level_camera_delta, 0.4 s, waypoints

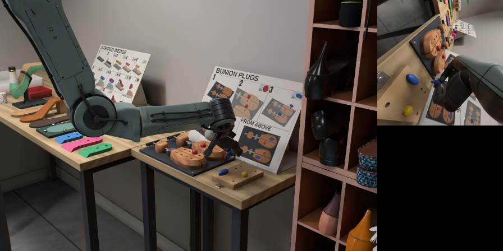R 135 530 1289, 58 73 36, -53 0 85, 4, tips 22 38 129, 24 69 131, 8 53 80, -13 50 72. Camera 597, 0 32 95, 100 1 0

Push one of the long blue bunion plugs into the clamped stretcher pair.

R463487510500538500496t501505498i501496498m500501496r500501497
